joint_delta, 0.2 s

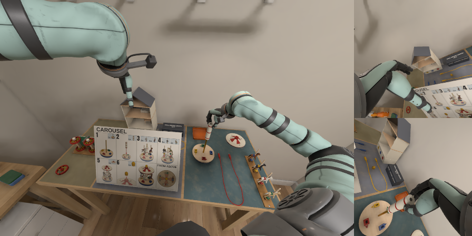R joints 11 74 3 123 88 -91 64, 427 -379 261, 2 3 -100, 100 -3 2, 17, tips 13 25 104, 18 56 105, 4 53 105. L joints 126 37 -86 91 118 -96 110, 474 -36 462, 0 0 -100, -100 0 0, 81, tips 13 10 103, 18 -89 104, 3 -90 105. Torso joints 331. Base. Camera 97 -38 653, 71 -32 -63, -40 -91 2

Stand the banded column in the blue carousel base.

R477463481495442526479485t501503499i500496499m500500500
